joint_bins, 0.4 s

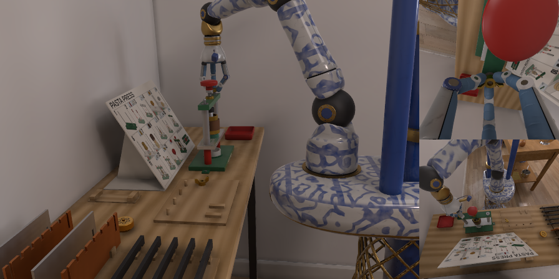R joints 25 20 -18 84 6 77 -26, 427 -296 1037, 0 0 -100, 95 -30 0, 15, tips 0 -14 146, 15 8 146, -14 8 146. Torso joints 461. Base. Camera 207 1108 1273, 17 -94 -29, -99 -16 -5

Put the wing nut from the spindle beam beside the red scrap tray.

128 127 128 122 128 135 128 0 128 128 128 129 129 128 128 128 128 128 128 128 128
